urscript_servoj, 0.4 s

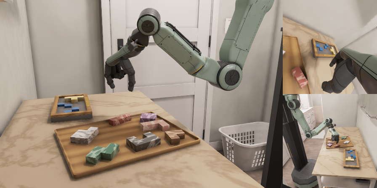R joints -17 12 117 -33 -102 24, 579 46 125, -5 -18 -98, 90 -43 3, 40, tips 19 15 148, 19 96 150, 8 53 90, -13 48 80. Torso joints 638. Base. Camera 455 892 316, 5 -97 -25, -100 -5 -1
servoj([-0.2994, 0.2115, 2.0496, -0.5689, -1.7838, 0.4188])
rq_move(167)
set_thumb([0.019, 0.015, 0.148])
set_index([0.019, 0.096, 0.150])
set_middle([0.008, 0.053, 0.090])
set_ring([-0.013, 0.048, 0.080])
set_torso([0.638])
set_base([0.000, 0.000, 0.0000])

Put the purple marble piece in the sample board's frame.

servoj([-0.4987, 0.0838, 2.1256, -0.7013, -1.7891, 0.2795])
rq_move(166)
set_thumb([0.019, 0.015, 0.149])
set_index([0.019, 0.096, 0.149])
set_middle([0.008, 0.053, 0.089])
set_ring([-0.013, 0.048, 0.079])
